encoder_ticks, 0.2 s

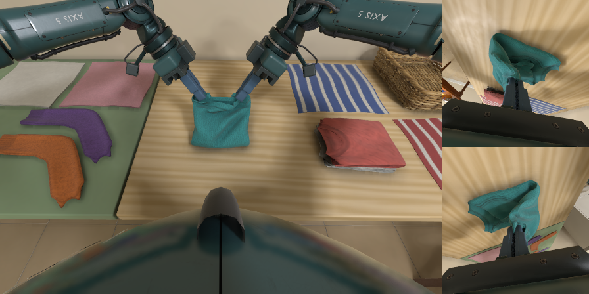R joints 95 31 -98 79 -56 67 -45, 517 -50 109, -11 54 -84, -99 3 15, 3. L joints 93 31 -94 79 -59 69 -47, 517 49 110, -11 -53 -84, 99 -3 -12, 3. Torso joints 306. Base. Head 0 52. Camera 104 0 427, 62 0 -79, 0 -100 0
3133,2399,932,2951,1414,2814,1538,3,3108,2399,975,2949,1380,2836,1509,3,306,0,0,2048,2047,2639

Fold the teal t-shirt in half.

3108,2363,937,2866,1426,2839,1500,0,3085,2357,979,2858,1393,2863,1465,0,306,0,0,2048,2049,2638
